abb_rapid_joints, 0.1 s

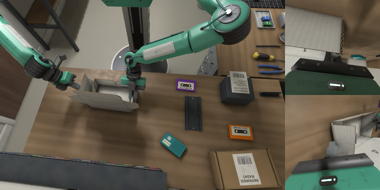R joints 90 54 -110 105 -71 45 -138, 560 -188 62, 4 54 -84, 4 84 54, 0. L joints 93 23 -124 113 32 -68 112, 596 69 37, 68 -3 -73, 5 100 0, 9. Torso joints 634. Base. Camera 857 179 752, -38 -9 -92, -10 99 -5
T_ROB_R: MoveAbsJ [89.6,53.9,-110.1,105.2,-71.1,45.2,-138.5], vmax, fine, tool0;
T_ROB_R: g_MoveTo 0.0;
T_ROB_L: MoveAbsJ [93.3,23.1,-123.7,113.3,31.6,-67.9,111.8], vmax, fine, tool0;
T_ROB_L: g_MoveTo 9.0;
Set_torso [634.0];
Set_base [0.0,0.0,0.0];

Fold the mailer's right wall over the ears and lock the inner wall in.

T_ROB_R: MoveAbsJ [82.8,56.4,-104.3,103.6,-61.3,41.8,-149.8], vmax, fine, tool0;
T_ROB_R: g_MoveTo 0.4;
T_ROB_L: MoveAbsJ [93.1,23.0,-123.7,113.0,31.9,-67.4,111.6], vmax, fine, tool0;
T_ROB_L: g_MoveTo 0.5;
Set_base [0.1,-0.1,0.0];
